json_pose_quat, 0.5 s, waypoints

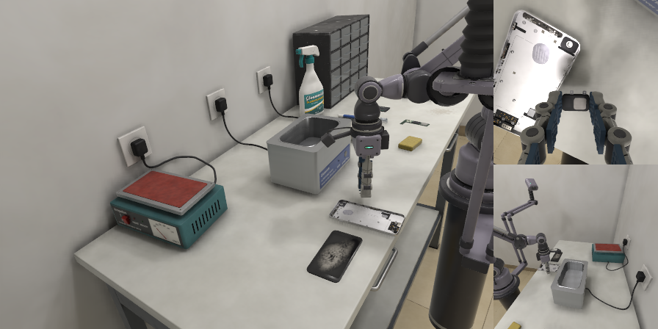R 222 148 47, -2 4 -100, 50 -87 -5, 29. Camera -37 858 536, 58 -66 -48, -79 -60 -13
{"arm": {"position": [0.222, 0.148, 0.047], "rotation": [0.023, -0.966, -0.259, 0.004], "gripper": 0.029}}

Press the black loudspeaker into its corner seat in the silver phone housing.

{"arm": {"position": [0.158, 0.174, 0.051], "rotation": [0.049, -0.776, -0.628, 0.037], "gripper": 0.027}}
